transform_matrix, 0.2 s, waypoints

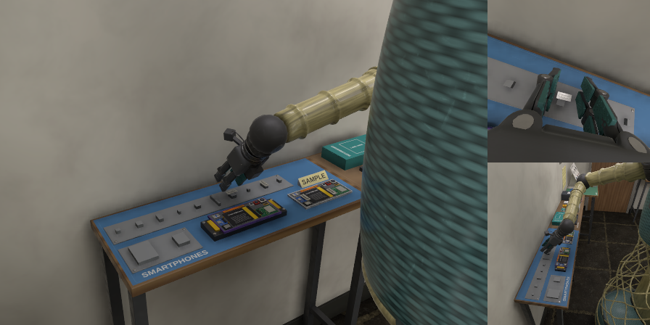R 667 -256 52, 61 -17 -77, -25 -97 1, 40. Camera -2 550 636, 55 -70 -46, -78 -62 2
matrix: 0.752 -0.249 0.611 0.667 -0.186 -0.969 -0.166 -0.256 0.633 0.011 -0.774 0.052; gripper: 0.040

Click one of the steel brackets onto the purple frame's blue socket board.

matrix: 0.752 -0.248 0.611 0.667 -0.186 -0.969 -0.165 -0.256 0.633 0.011 -0.774 0.050; gripper: 0.026
